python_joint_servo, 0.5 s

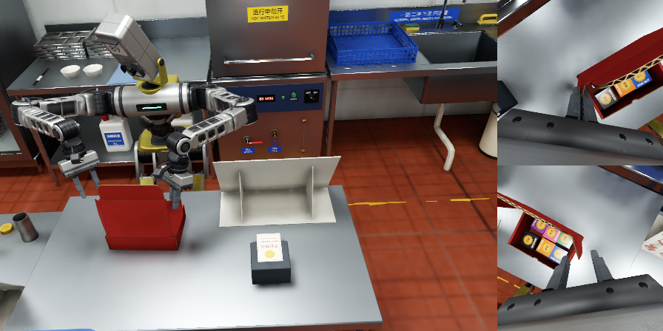R joints 114 39 -99 91 -79 77 15, 528 -144 1027, 31 18 -94, 60 -80 4, 40. L joints 106 32 -97 82 -82 74 1, 565 123 981, 28 -19 -94, -73 -68 -8, 2. Torso joints 335. Base. Camera 1526 370 1867, -79 0 -61, 3 100 -5
right.servo_j([1.990, 0.679, -1.724, 1.593, -1.378, 1.341, 0.266])
right.gripper.move(0.040)
left.servo_j([1.844, 0.566, -1.698, 1.425, -1.435, 1.292, 0.021])
left.gripper.move(0.002)
torso.move(0.335)
base.move(0.000, 0.000, 0.000)

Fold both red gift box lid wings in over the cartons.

right.servo_j([1.908, 0.633, -1.758, 1.564, -1.448, 1.275, 0.249])
left.servo_j([1.840, 0.569, -1.695, 1.421, -1.428, 1.291, 0.015])
left.gripper.move(0.000)
